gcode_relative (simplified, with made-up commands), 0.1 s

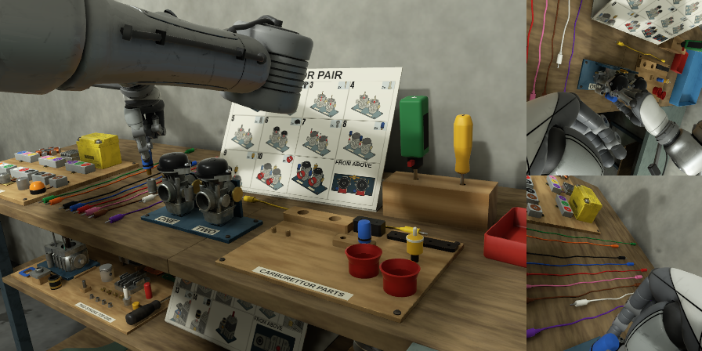R 588 167 966, 0 0 -100, 77 64 0, 6, tips 16 35 134, 17 65 135, 7 49 68, -12 46 60. L 576 361 1159, -58 -80 18, -27 39 88, 22, tips 15 -31 134, 25 -69 136, 6 -70 135, -11 -70 131. Base. Camera -33 -636 1204, 74 60 -30, 61 -79 -8

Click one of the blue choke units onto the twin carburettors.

T1 G91 G1 X0.2 Y-0.7 Z-4.1 A0.8 B-0.1 C0.0 S0.0
T2 G91 G1 X-0.1 Y0.4 Z-0.1 A0.0 B0.0 C0.0 S22.0
